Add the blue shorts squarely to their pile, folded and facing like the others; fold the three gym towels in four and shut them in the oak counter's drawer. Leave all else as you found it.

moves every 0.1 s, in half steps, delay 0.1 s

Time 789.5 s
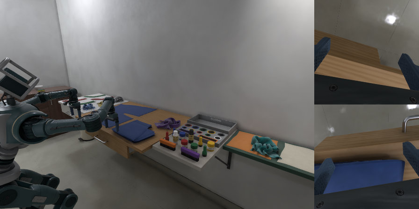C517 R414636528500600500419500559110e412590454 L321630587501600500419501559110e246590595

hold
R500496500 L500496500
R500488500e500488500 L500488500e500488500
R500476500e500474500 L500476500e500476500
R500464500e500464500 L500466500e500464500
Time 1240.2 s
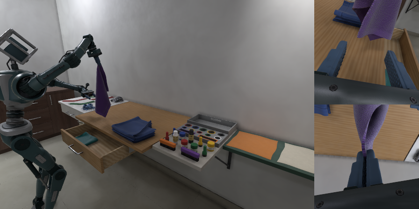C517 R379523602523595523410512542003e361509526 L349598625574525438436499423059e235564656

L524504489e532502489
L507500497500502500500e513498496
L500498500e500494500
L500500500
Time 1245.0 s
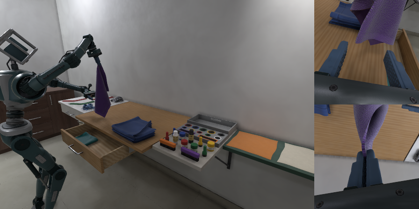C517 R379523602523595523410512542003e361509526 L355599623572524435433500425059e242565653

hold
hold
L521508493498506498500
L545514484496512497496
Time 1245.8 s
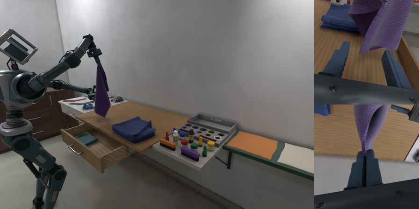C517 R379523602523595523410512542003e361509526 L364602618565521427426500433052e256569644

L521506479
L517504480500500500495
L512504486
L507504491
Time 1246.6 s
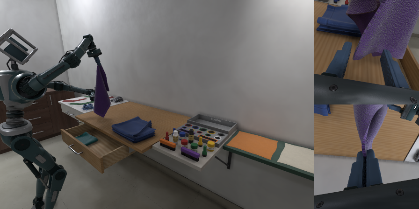C517 R379523602523595523410512542003e361509526 L369603613565520427425499434047e263571638

L500500500
hold
L500500500500500500488
hold
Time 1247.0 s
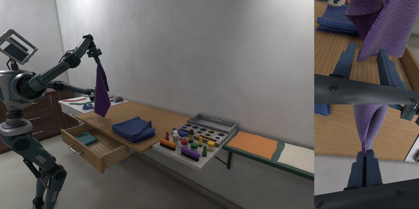C517 R379523602523595523410512542003e361509526 L369603613565520427425499434035e263571638

hold
hold
L500500500500500500489
hold
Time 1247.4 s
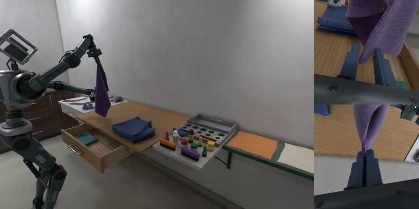C517 R379523602523595523410512542003e361509526 L369603613565520427425499434019e263571638

hold
hold
hold
hold
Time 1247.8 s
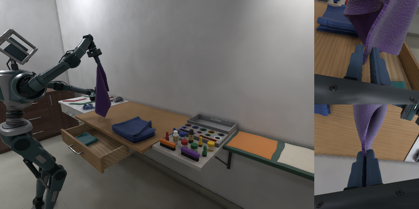C517 R379523602523595523410512542003e361509526 L369603613565520427425499434012e263571638

hold
hold
hold
hold
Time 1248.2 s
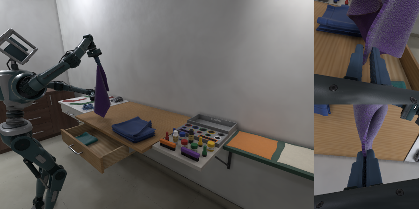C517 R379523602523595523410512542003e361509526 L369603613565520427425499434012e263571638

hold
hold
hold
hold
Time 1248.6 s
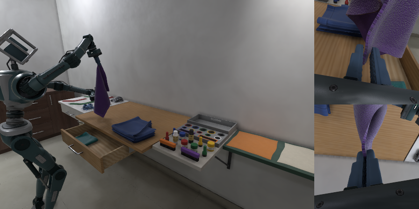C517 R379523602523595523410512542003e361509526 L369603613565520427425499434012e263571638

hold
hold
hold
hold
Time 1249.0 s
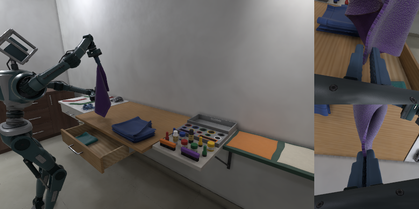C517 R379523602523595523410512542003e361509526 L369603613565520427425499434012e263571638

hold
hold
hold
hold
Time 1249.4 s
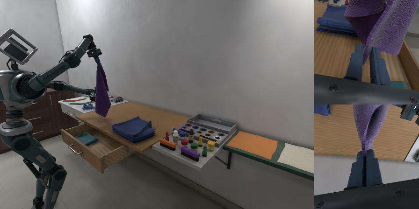C517 R379523602523595523410512542003e361509526 L369603613565520427425499434012e263571638

hold
hold
hold
hold
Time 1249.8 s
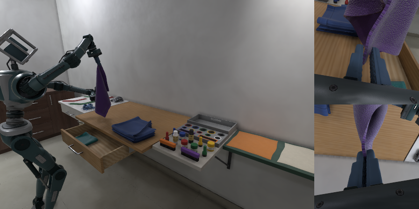C517 R379523602523595523410512542003e361509526 L369603613565520427425499434012e263571638

hold
hold
hold
hold
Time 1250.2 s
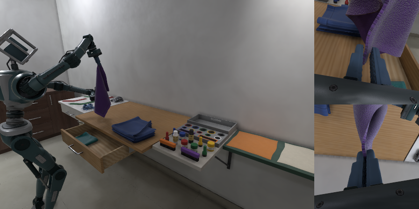C517 R379523602523595523410512542003e361509526 L369603613565520427425499434012e263571638

hold
hold
hold
hold
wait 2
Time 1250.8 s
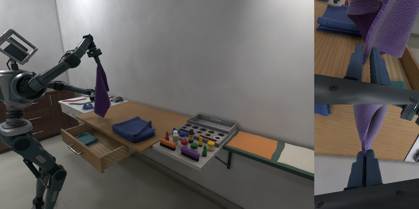C517 R379523602523595523410512542003e361509526 L369603613565520427425499434012e263571638

hold
hold
hold
hold
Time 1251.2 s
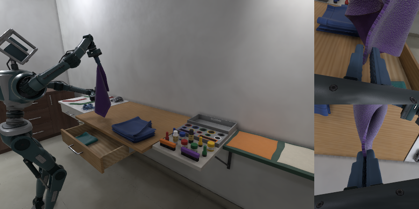C517 R379523602523595523410512542003e361509526 L369603613565520427425499434012e263571638

hold
hold
hold
hold
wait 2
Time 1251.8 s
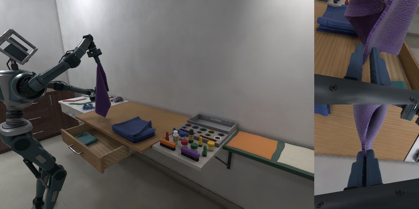C517 R379523602523595523410512542003e361509526 L369603613565520427425499434012e263571638

hold
hold
hold
hold
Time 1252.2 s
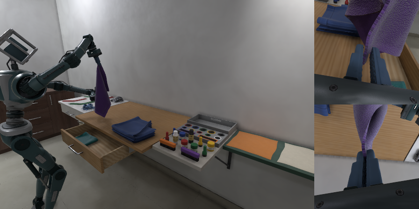C517 R379523602523595523410512542003e361509526 L369603613565520427425499434012e263571638

L500500500500500500494
L500500500500500500494
L500500500500500500495
hold
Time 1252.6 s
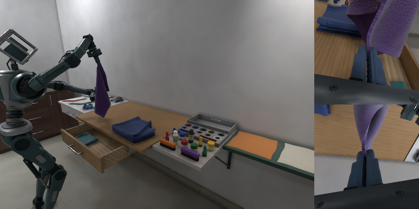C517 R379523602523595523410512542003e361509526 L369603613565520427425499434003e263571638

hold
hold
hold
hold
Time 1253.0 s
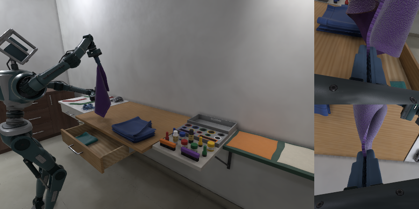C517 R379523602523595523410512542003e361509526 L369603613565520427425499434003e263571638

hold
hold
hold
hold
